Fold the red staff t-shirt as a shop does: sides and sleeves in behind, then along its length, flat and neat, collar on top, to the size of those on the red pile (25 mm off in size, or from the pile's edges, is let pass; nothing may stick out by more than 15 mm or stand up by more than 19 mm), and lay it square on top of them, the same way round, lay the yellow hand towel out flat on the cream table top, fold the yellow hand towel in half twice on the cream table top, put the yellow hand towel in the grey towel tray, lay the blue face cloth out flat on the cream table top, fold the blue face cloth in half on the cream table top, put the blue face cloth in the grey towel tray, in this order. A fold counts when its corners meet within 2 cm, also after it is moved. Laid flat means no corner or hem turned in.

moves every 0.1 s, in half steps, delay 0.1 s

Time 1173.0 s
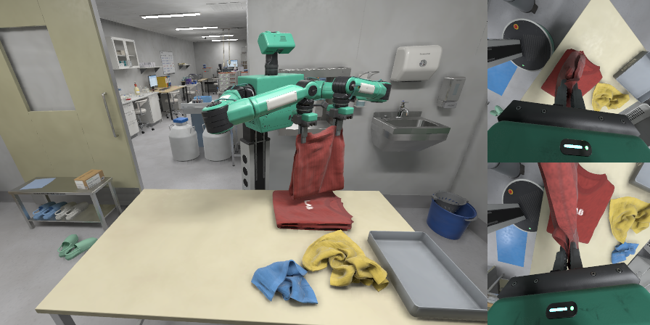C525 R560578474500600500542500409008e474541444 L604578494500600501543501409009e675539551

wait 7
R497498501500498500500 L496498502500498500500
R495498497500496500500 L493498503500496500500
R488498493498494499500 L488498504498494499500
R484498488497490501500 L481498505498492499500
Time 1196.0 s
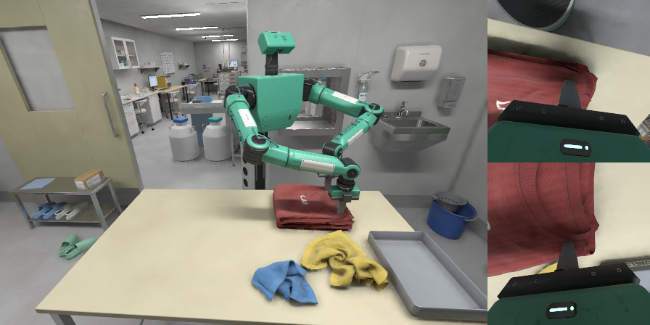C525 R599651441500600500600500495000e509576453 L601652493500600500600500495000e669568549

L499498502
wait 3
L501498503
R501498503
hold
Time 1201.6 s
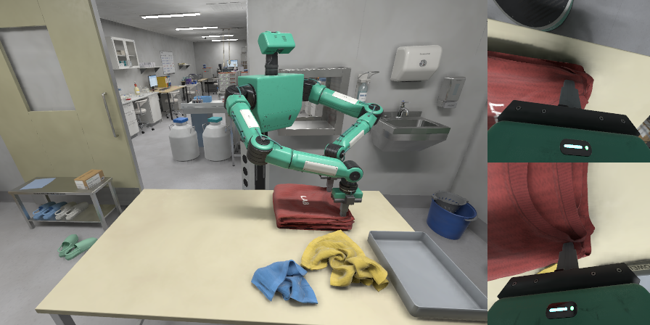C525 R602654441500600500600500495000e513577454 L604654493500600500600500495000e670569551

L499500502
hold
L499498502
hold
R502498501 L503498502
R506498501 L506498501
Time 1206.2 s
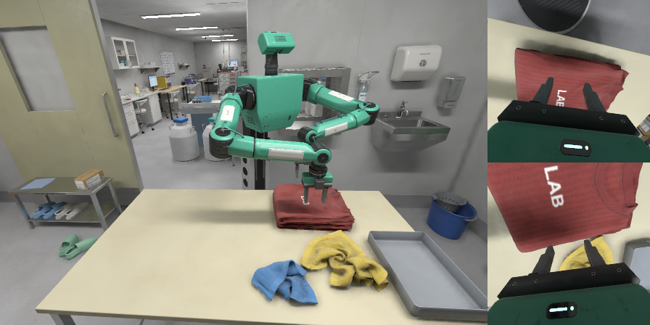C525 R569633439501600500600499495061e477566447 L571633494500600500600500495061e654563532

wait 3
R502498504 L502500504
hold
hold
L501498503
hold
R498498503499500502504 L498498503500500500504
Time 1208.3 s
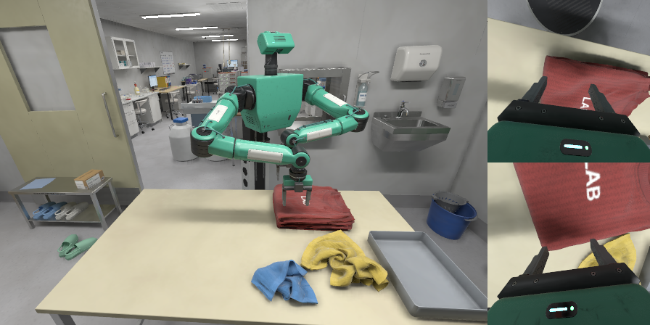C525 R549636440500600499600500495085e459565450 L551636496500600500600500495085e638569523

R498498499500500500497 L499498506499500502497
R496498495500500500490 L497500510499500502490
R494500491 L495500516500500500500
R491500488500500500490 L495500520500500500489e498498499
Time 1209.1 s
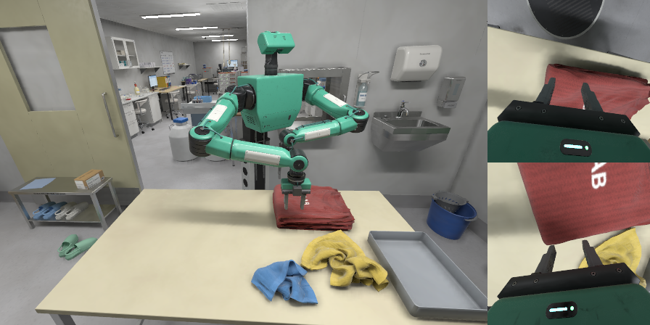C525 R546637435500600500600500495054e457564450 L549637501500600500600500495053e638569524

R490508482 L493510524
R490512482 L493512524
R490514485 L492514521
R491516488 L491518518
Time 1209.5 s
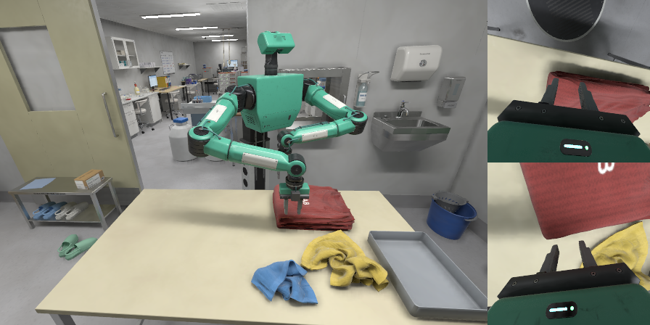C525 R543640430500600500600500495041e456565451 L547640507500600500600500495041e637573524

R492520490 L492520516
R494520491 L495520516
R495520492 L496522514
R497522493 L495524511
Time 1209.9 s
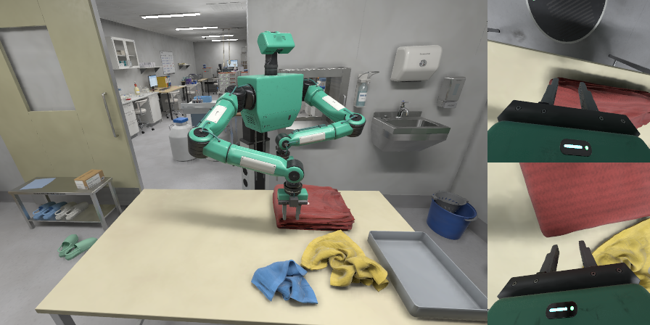C525 R542645427500600500600500495041e456566451 L546645509500600500600500495041e636575525

R499524497 L498524508
R498524499 L499524506
R499524502 L500524504e499508502
R500522504 L501524503e499506502
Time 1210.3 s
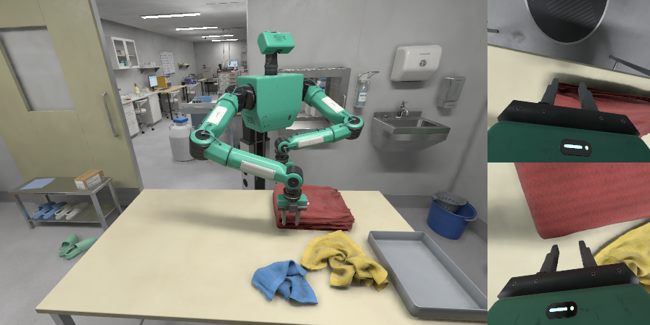C525 R541651426500600500600500495041e456568452 L545651510500600500600500495041e635579526

R500520507 L501520498
R501516510 L500516496
R503508518 L500510488
R503500525 L499502483
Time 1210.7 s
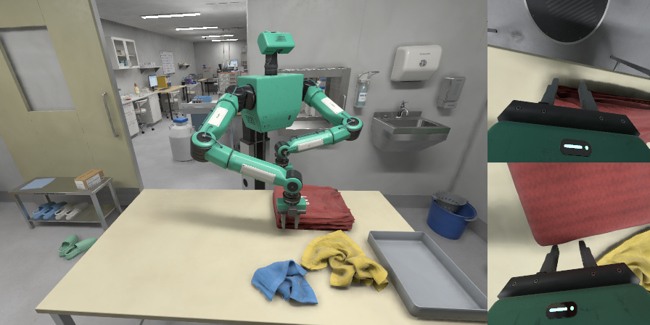C525 R542655428500600500600500495041e457571452 L545655509500600500600500496041e634580526

R502498527 L499498483
R502498524 L498498485
R501498517501500498497 L500498488500500500497
R502498513 L501498494
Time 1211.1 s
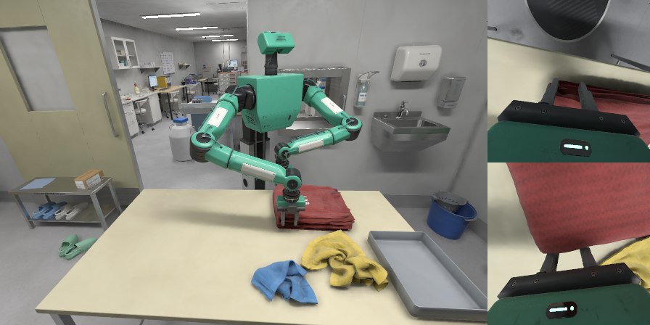C525 R542655432500600500600500495041e456571453 L545655505500600500600500495041e633580525

hold
hold
hold
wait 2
R500496496499500502503 L500498507
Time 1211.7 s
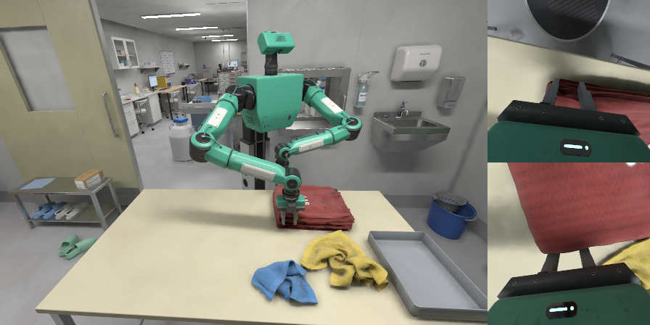C525 R542655433500600500600500496038e456571453 L545655504500600500600500495038e633580525

R500496488 L501498514
R500492481500500500497 L502494520
R499484478 L501486522
R499472486 L502474515498500499500
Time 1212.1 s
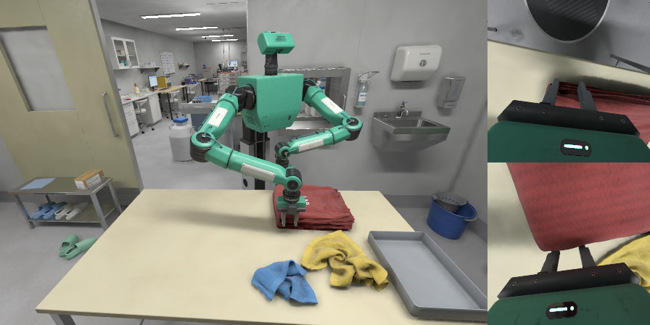C525 R542654429500600500600500495038e457570452 L545654508500600500600500495038e634580526

R502464497 L503466507
R503462502 L505462503
R504462500499500502511 L505460503500500500511e510476495
R508462502 L507462500e510474495
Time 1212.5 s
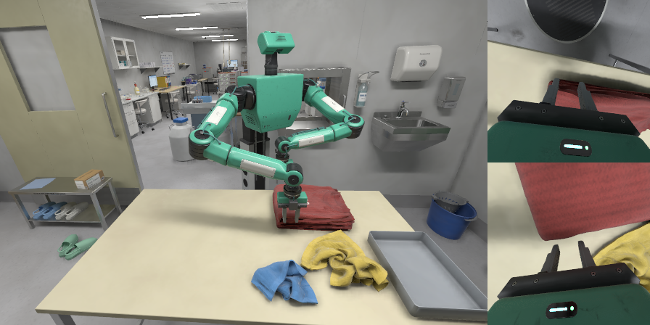C525 R542646428500600500600500495049e456567452 L546646508500600500600500495040e636576525

R509462508500500500513 L509464496500500500522
R511466516 L510470487
R514472523500502500510 L511474478500500500511
R516478531 L512478472
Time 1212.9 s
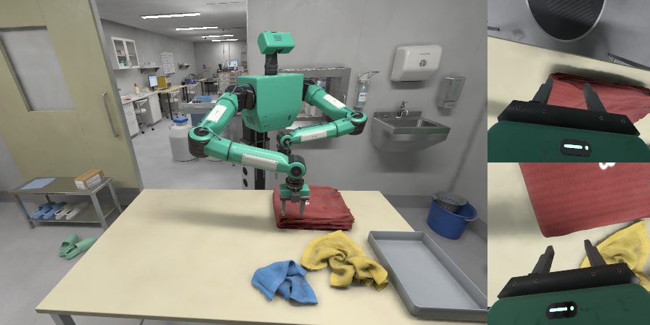C525 R545639431500600500600500495072e457565451 L548640505500600500600500495073e637571524

R515482533500500500509 L511482470500500500509
R517486534 L510486471
R515490533500500500504 L510490471499500502503
R511492528 L509492477
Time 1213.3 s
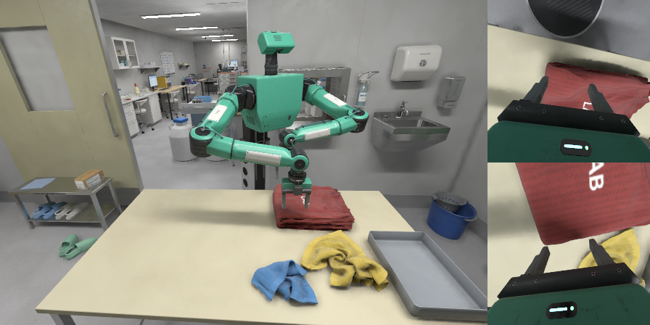C525 R548637437500600500600500495085e458565450 L550637498500600500600500495085e639569524

R508494521 L507494485
L504498493
R502498504
hold
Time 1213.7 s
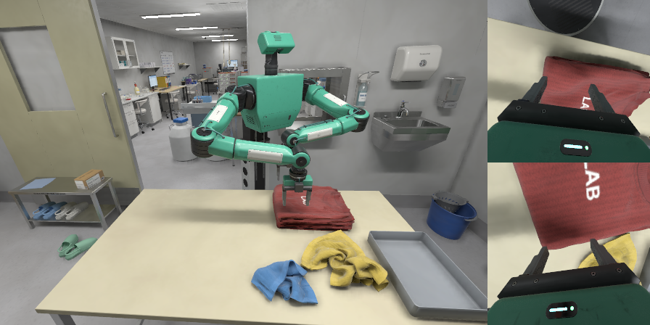C525 R549636440500600500600500495085e459565450 L551636496499600500600501495085e639569524

R501498503
R501500503
R501508503 L502508501
R501516505 L504518498
R501524505 L507524497
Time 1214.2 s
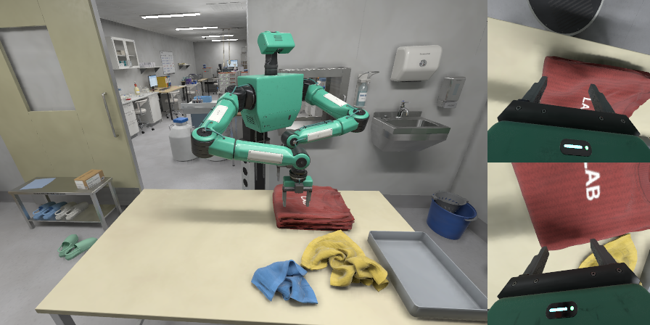C525 R549638440500600500600500495085e459566450 L551638495499600500600501495085e639570524

R503528507 L508528495501500498500
R503530507 L508530495e496508500
R503530507500498500500e512510500 L507530497
R503530507 L507530497
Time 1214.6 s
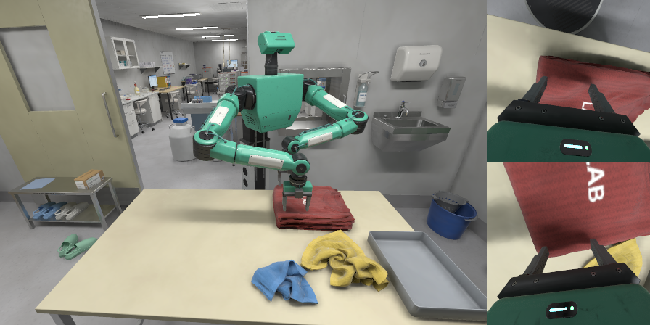C525 R550644441500600500600500495085e460569451 L553644494500600500600500495085e638572524

R504528505 L508530495
R503526507 L507526497
R502520504 L505520499
R501510503 L503510499
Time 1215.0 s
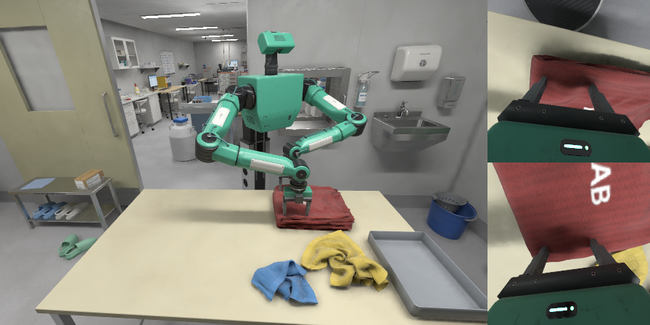C525 R550651441500600500600501496085e462571451 L554651493500600500600500495085e638574525

L502502501
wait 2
R501500503
R501504503 L501502503
R501508503 L501506503
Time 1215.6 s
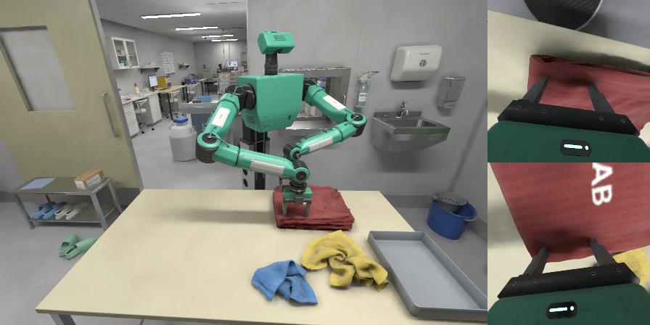C525 R550652441500600500600500496085e462572451 L554652492500600500600500495085e638575526

R501508503 L501506503
R501506503 L499506502
R501506503 L499506502
R501506503 L501506503
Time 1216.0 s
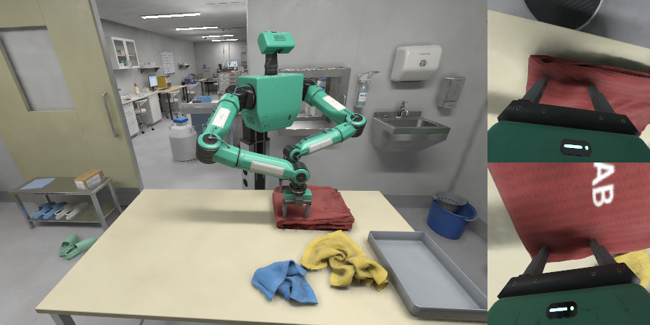C525 R550654441500600500600500496085e463573451 L554653492500600500600500495085e638576526

R501504503 L502506501
R501504503 L502504501
R501504503 L501504503
R501504503 L501504503
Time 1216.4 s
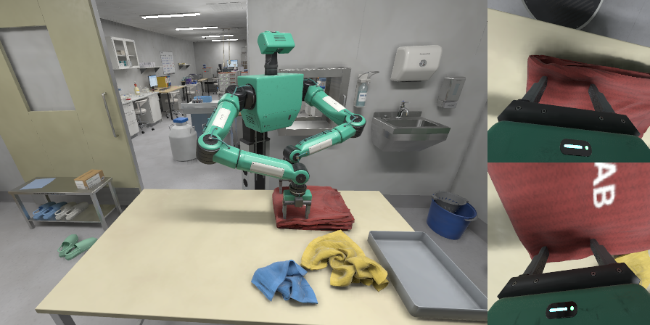C525 R551655441500600500600500496085e463573452 L554654492500600500600500495085e637577526

R501504503 L501504503
R499506502 L501504503
L501504503
R501504503 L501504503
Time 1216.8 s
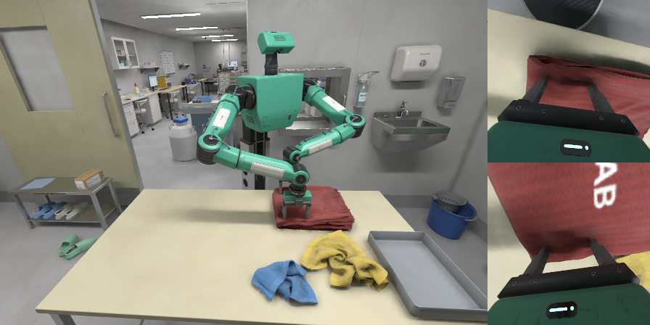C525 R550656441500600500600500496085e463573452 L554655492500600500600500495084e637577526

R501506503 L501506503
hold
hold
hold
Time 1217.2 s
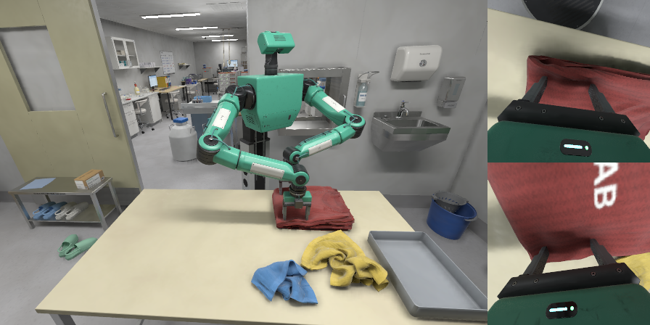C525 R551656441500600500600500496085e463574452 L554656492500600500600500495084e637578526

R499490502 L501490503
R499476502 L501476503
R499464502 L501464503
R499456502 L500458504
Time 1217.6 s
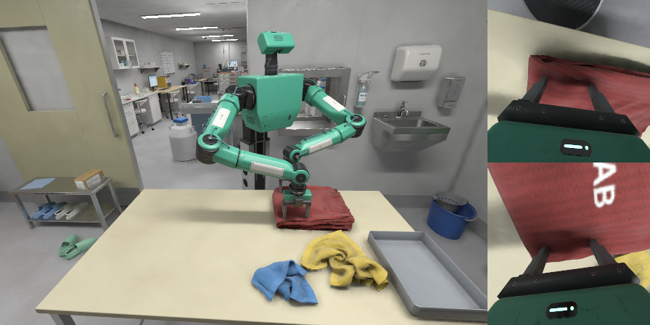C525 R550653441500600500600500496085e462573452 L554653492500600500600500495085e638577526

R499452502498500499500 L499454506
R498454499 L498456508
R498454499 L494456510
R497458498 L490458513
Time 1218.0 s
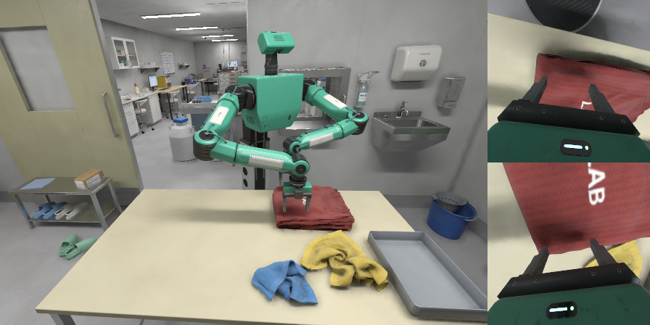C525 R550643441500600500600500496085e460569451 L554643493500600500600500495085e639573525

R497466498 L489466514
R498472496 L490474513e498482492
R498484499 L494486510e497488493
L497494505
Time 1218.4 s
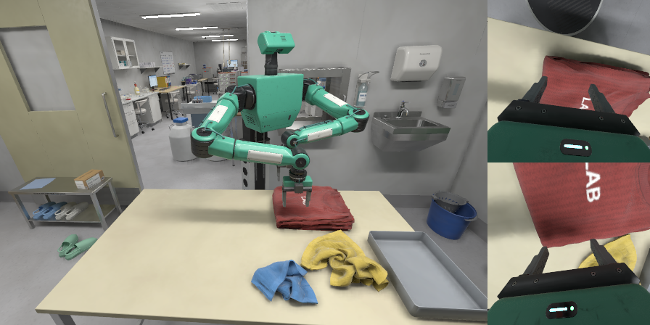C525 R549637440500600500600500496085e459566450 L551637496500600500600500495085e639569524

hold
hold
R512496503500500500503 L511498502498500499504
R522494502500502500508 L522496502498500499508
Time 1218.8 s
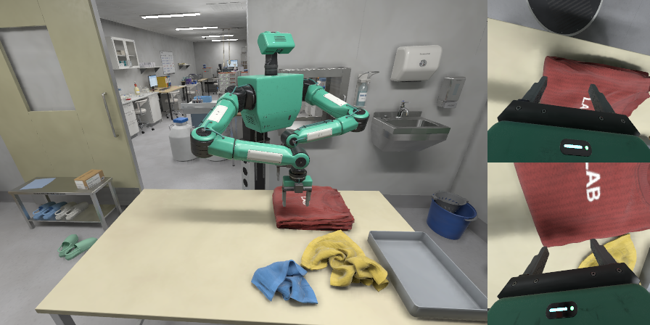C525 R549637440500600500600500496085e458565450 L551637496500600500600500495085e638568523

R529492502 L531494503
R536492503500500500504 L535492500500500500505
R537492504 L535492500
R535492500500500500505 L537492501500498500504
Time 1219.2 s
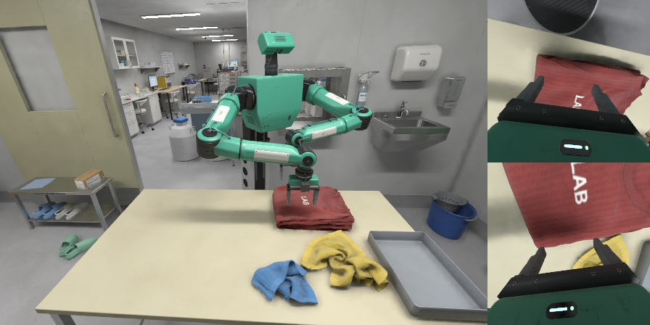C525 R556635440500600500600500495097e464566449 L558635495501600500600499495098e643567526

R534492502 L536492503
R536492503500500500503 L534494502500500500503
R531492503 L529494502
R524494503 L524494503
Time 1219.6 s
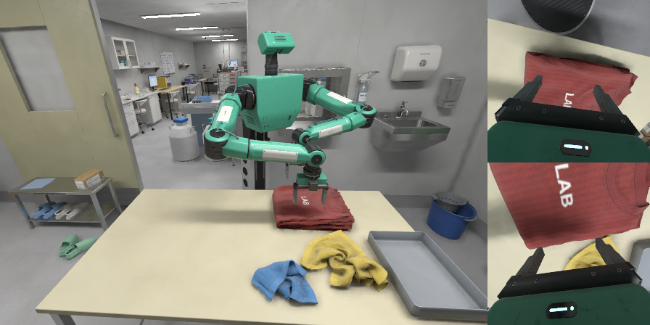C525 R565634440500600501600500495105e473567448 L566634495500600500600500496105e651565530

R512496503 L514496504
hold
hold
hold
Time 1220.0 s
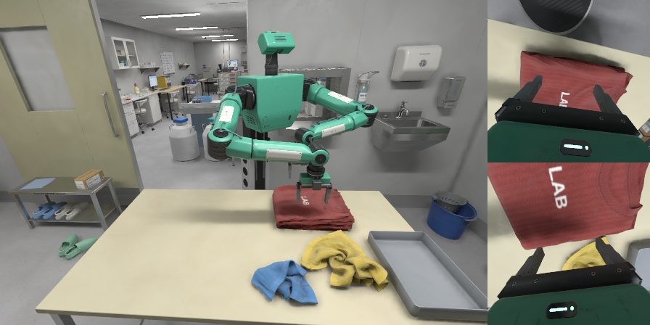C525 R566634440500600500600500495105e475567447 L568634495500600500600500496105e652565531

hold
R508500502 L501500503
R514500504 L501502503
R522502506 L501504505
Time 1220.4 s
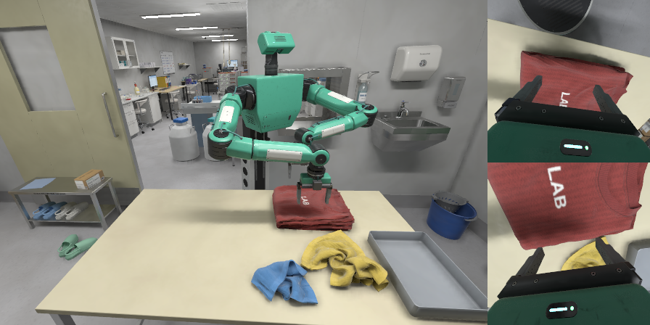C525 R567634440500600500600500495105e475567447 L568634495501600500600499496105e652565531

R529504506 L501506505
R535506507 L501508505
R537506508 L501508505
R537506508 L501508505
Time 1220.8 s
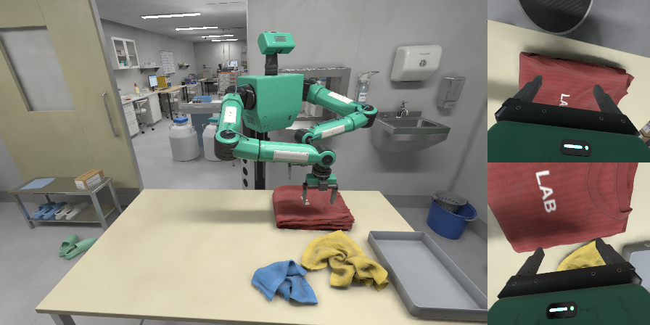C525 R574635440500600501600500495105e481568447 L568636496500600500600500496105e652566531

R535506507 L503510507
R535508507 L501510505
R537508508497500501500 L501510505
R534508509 L501510505
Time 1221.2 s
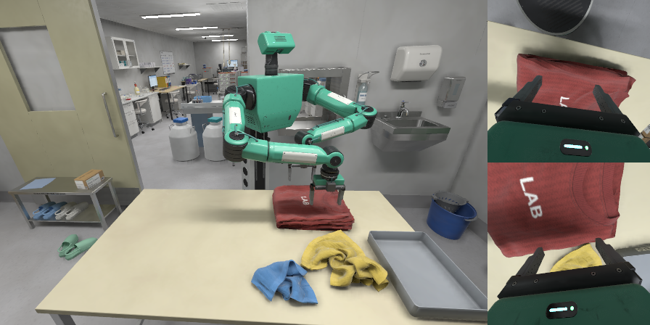C525 R583638442500600500600500495105e491570448 L568638497500600500600499496105e652568532

R534510509 L501510505
R534512509 L500512504
R533514511 L501516503
R528518512 L502520504499502502500e501504503
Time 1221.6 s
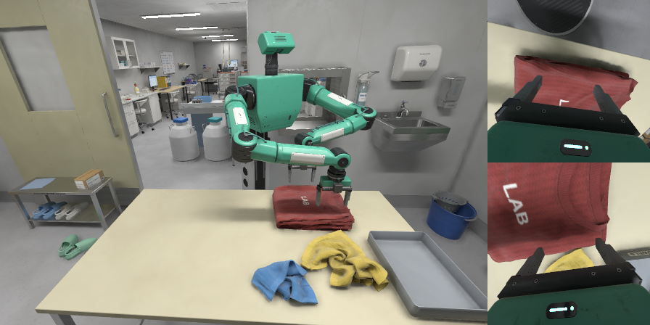C525 R590641443500600500600500495105e499572449 L568642497500600500600500496105e652570533

R521522515 L502524504
R516526517 L502526501500500500500
R511530516 L500528500
R506532513 L501526498
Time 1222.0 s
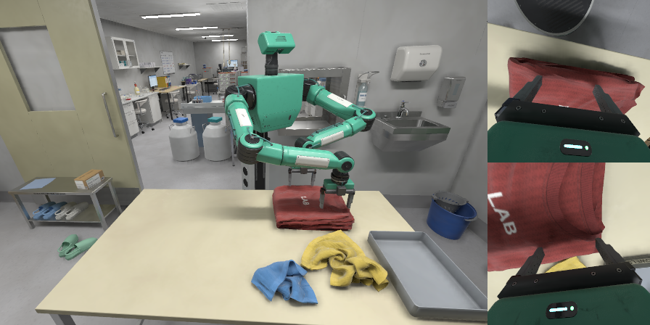C525 R594647446500600499600500495105e503575451 L569648497500600500600500495105e652572533

R504532512 L502526497
R504522509 L501518498
R501512505 L500510500
L500504500
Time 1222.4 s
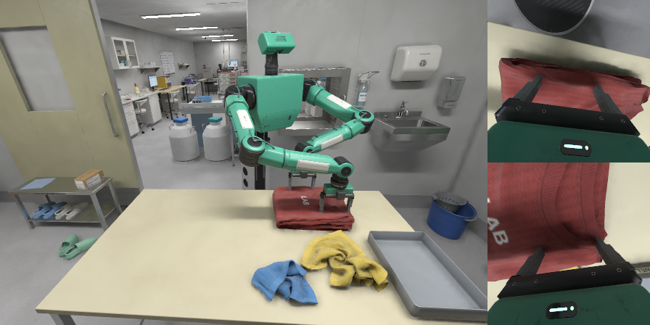C525 R595652448500600499600500495105e505577452 L569652496500600500600500495105e651574534

R498500503
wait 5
R499498502
hold
hold
R499500502 L499500502
R499502502 L499502502
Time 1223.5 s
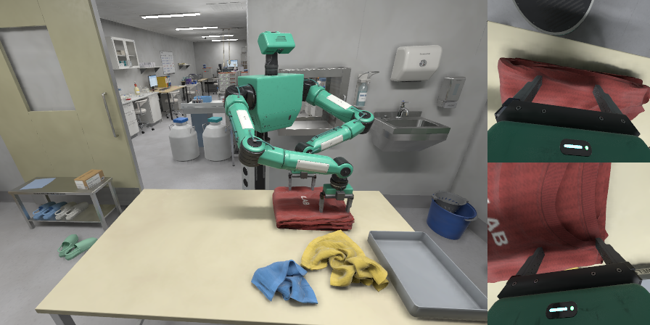C525 R595653448500600499600500495105e505578452 L569652496500600500600500495105e651574534

R499506502 L499504502
R499506502 L499504502
R499506502 L501506503
R501506503 L501506503
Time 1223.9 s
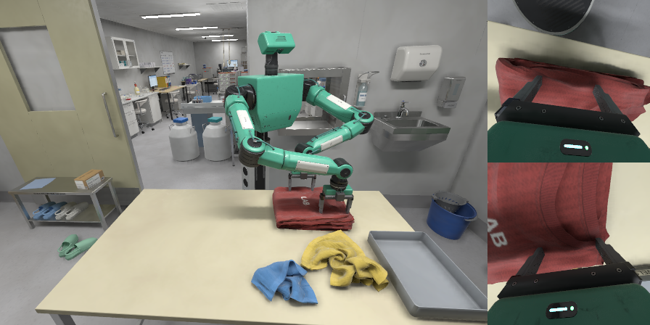C525 R595654448500600499600500495105e505578453 L569653496500600500600500495105e650575534

R501506503 L499504502
L499504502
R499504502
L501502503
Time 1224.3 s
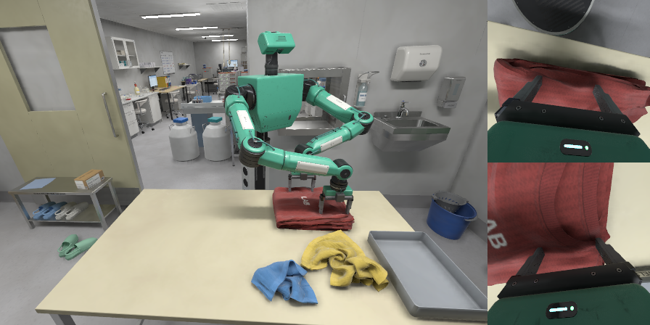C525 R595655448499600499600501495105e505579453 L569654496500600500600500495105e650575534

R499504502 L501504503
R500506500
L500502500
hold
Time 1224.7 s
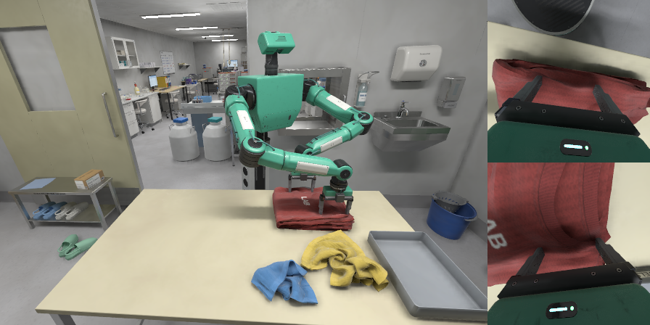C525 R595655448499600499600501495105e505579453 L569655496500600500600500495105e650576534

hold
hold
hold
R499490502 L499492502
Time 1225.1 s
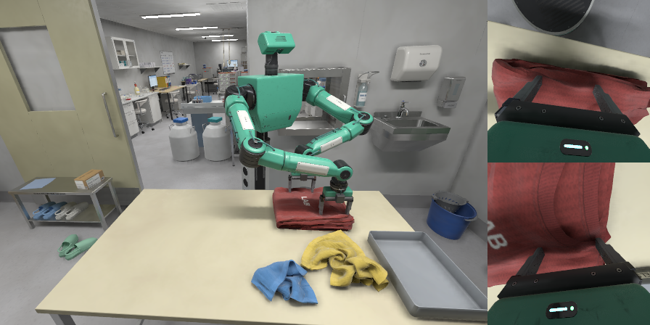C525 R595656447499600499600501495105e505579453 L569655496500600500600500495105e650576534

R499478502 L499484502
R499464502501500498500 L499474502
R499456502 L499468502
R497452501 L499464502
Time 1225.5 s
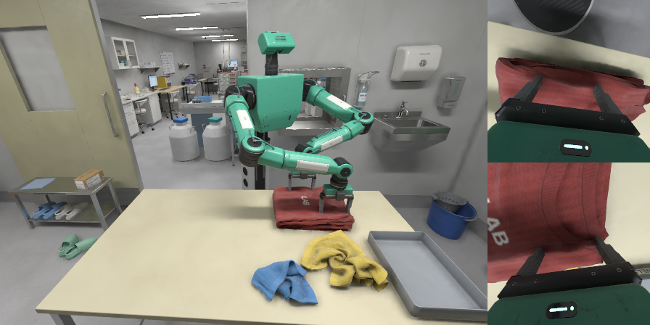C525 R595650447500600500600500495105e504576452 L569651496500600500600500495105e651574534

R497454501 L499462502
R494456499 L497460501
R491456492 L497462501
R486460484 L496466502
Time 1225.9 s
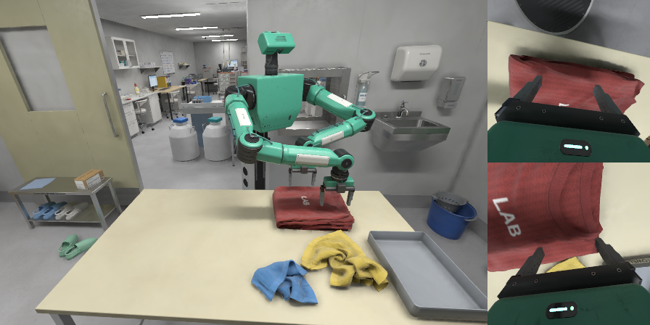C525 R594642447500600500600500495105e502573450 L569644496500600500600500495105e652571533

R481466477 L497468501e500480493
R479470473 L496470500e500480493
R479474473 L496474500
R483480478 L496478500
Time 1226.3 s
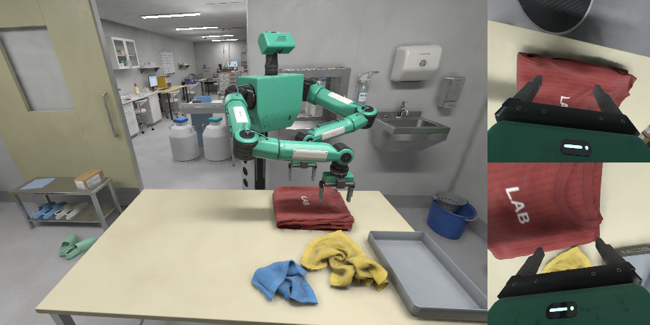C525 R590634442500600500600500495105e498568448 L568637496500600500600500495105e652567532

R487486483 L497484501
R494492491
R498496499 L501496503
hold
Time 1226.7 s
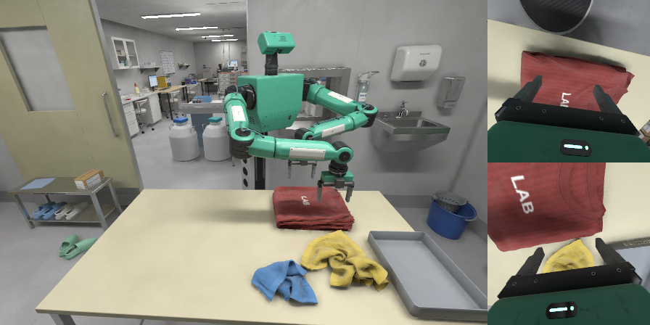C525 R587631438500600500600500495105e495567447 L568634495500600500600500495105e652565531

hold
B501500499
B505500492
B513499479
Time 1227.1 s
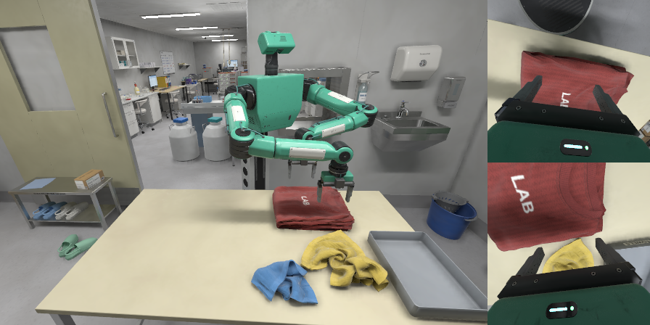C525 R587631438500600500600500495105e495567447 L568634495500600500600500495105e652565531

B523498464
B532497451
B538497440
B542496433
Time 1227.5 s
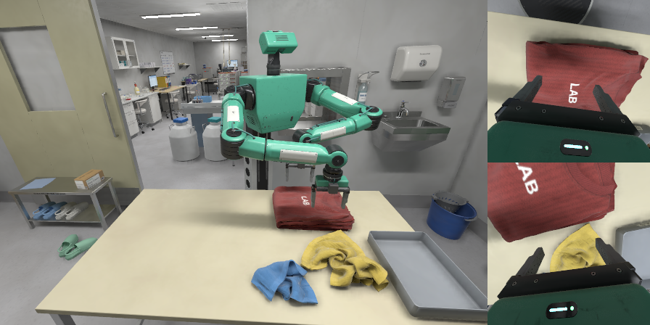C525 R573631422500600500598500483105e480567442 L561634481500600500598500483105e647565501

B544495430
B544495430
B541496434
B536497442
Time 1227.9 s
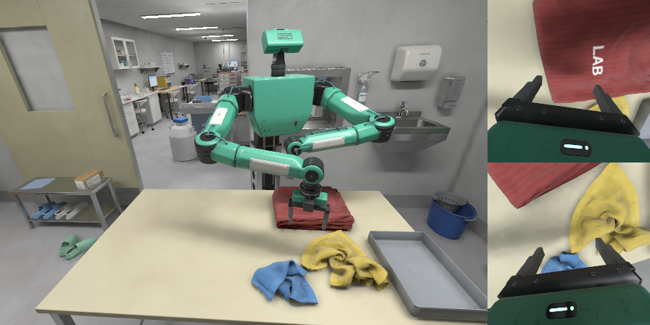C525 R547632401500600500593500464105e462567438 L546634461500600500593500464105e637565470

B530497452
B522498464
B513499479
hold
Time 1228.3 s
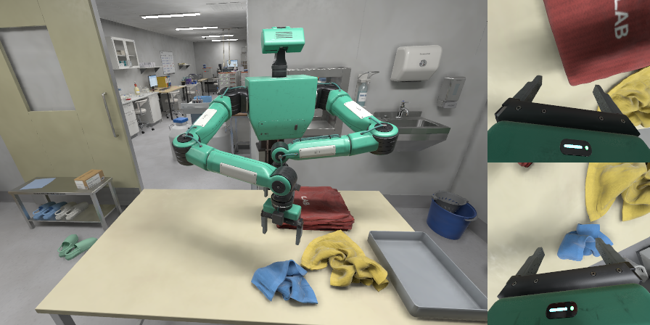C525 R523632388500600500587500451105e445567438 L532634448500600500587500451105e623565442

R504496506
L504498504
hold
hold
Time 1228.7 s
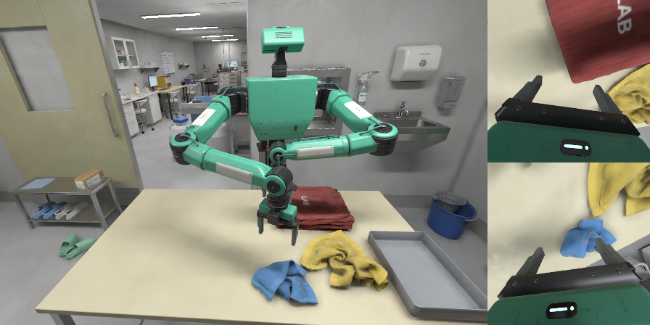C525 R522631388500600500586500450105e444567438 L531634448500600500586500450105e622565440

hold
hold
hold
hold
